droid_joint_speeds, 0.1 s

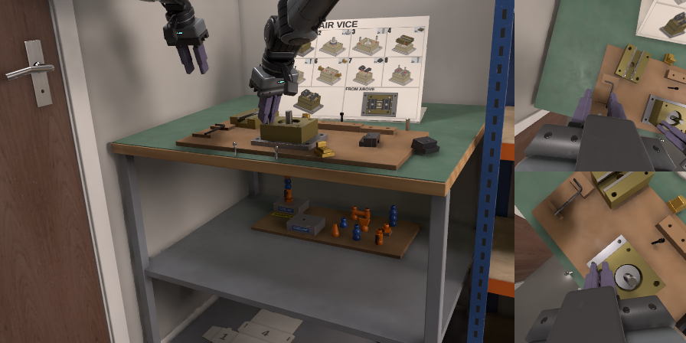R joints -18 11 -46 88 0 -43 -14, 209 43 81, 22 38 -90, 87 -50 0, 9. L joints -42 7 -2 120 2 -56 11, 258 270 181, 36 4 -93, 11 -99 0, 32. Torso joints 714. Base. Camera -798 -549 341, 80 50 -32, 51 -86 -6

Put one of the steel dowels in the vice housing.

[-0.01, -0.02, -0.01, -0.01, 0.03, 0.02, 0.01, 0.72, -0.01, 0.00, 0.01, 0.00, -0.01, 0.00, 0.00, 0.66, 0.000, 0.000, 0.000, 0.00]
